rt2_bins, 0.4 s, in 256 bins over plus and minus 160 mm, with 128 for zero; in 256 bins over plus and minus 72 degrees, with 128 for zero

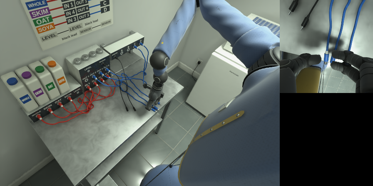R 463 -189 50, 0 1 -100, 6 -100 -1, 23, tips 0 -24 158, 15 22 160, -15 22 160. Base. Camera 244 390 898, 31 -55 -77, -80 -59 10

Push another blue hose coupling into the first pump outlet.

0 124 129 125 127 128 133 216 128 128 128 128 128 128 128 128 128 128 128 128
